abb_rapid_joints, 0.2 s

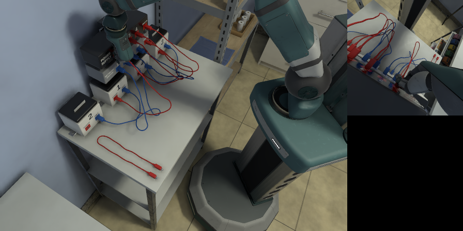R joints 33 36 83 56 -157, 553 -345 241, 40 -53 -75, -41 63 -66, 0, tips 44 57 111, 20 50 122, 6 40 64. Torso joints 714. Base. Camera 575 335 841, -20 -53 -82, -96 29 5
MoveAbsJ [32.5,36.1,82.7,56.4,-157.4], vmax, fine, tool0;
g_MoveTo 0.0;
Set_thumb [43.8,57.3,111.2];
Set_index [20.1,50.2,122.4];
Set_middle [5.6,40.0,63.9];
Set_torso [714.1];
Set_base [0.0,0.0,0.0];

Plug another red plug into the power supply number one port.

MoveAbsJ [32.4,35.5,83.7,55.7,-157.8], vmax, fine, tool0;
Set_thumb [28.5,58.2,113.9];
Set_index [20.3,43.0,119.4];
Set_middle [5.6,40.0,63.8];
